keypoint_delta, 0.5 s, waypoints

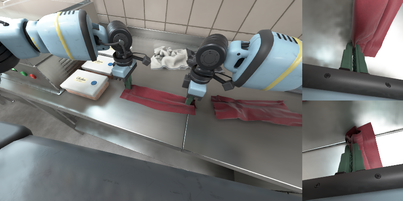R 153 369 262, -3 100 -5, -31 -5 -95, 3. L -101 369 347, -1 100 -5, -32 -5 -94, 4. Base. Head 12 54. Camera 392, 0 81 58, 100 0 0

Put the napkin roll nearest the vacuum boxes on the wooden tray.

R500464500500499500503500508 L501463500502501509499500500 B500500500
